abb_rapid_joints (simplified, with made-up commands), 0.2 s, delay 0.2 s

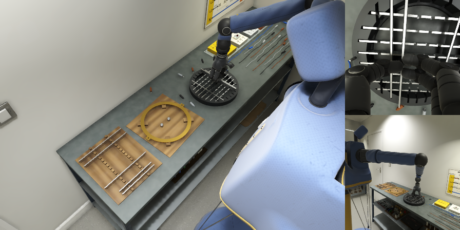R joints 92 71 -116 106 -67 -6 37, 613 -549 50, -2 0 -100, 4 100 0, 0, tips 0 -11 159, 15 9 160, -15 9 160. Torso joints 790. Camera 45 555 1233, 40 -47 -79, -76 -65 0
MoveAbsJ [92.1,70.8,-116.2,106.5,-67.2,-5.8,36.5], v10, fine, tool0;
g_MoveTo 0.0;
Set_thumb [0.0,-10.7,158.6];
Set_index [15.2,8.8,159.9];
Set_middle [-15.2,8.7,160.3];
Set_torso [789.6];

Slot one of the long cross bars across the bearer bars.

MoveAbsJ [92.0,70.9,-116.2,106.7,-67.2,-5.9,36.7], v10, fine, tool0;
Set_thumb [0.0,-3.0,153.5];
Set_index [15.2,4.8,158.9];
Set_middle [-15.2,3.7,158.3];
